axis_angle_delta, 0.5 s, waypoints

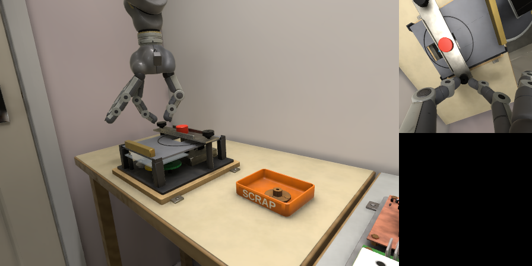R 584 66 926, 0 0 -100, -75 66 0, 16, tips 0 -23 176, 30 121 161, 0 16 177, -30 124 158. Camera 138 -383 1028, 79 56 -25, 57 -82 -7

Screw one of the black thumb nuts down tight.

position: 0.0 0.0 -0.1; rotation: -0.13 -0.99 -0.06 0.1; gripper: 1.4; thumb: 0.0 0.2 0.0; index: 0.0 0.4 -0.3; middle: 0.0 0.0 0.0; ring: 0.0 0.1 -0.1
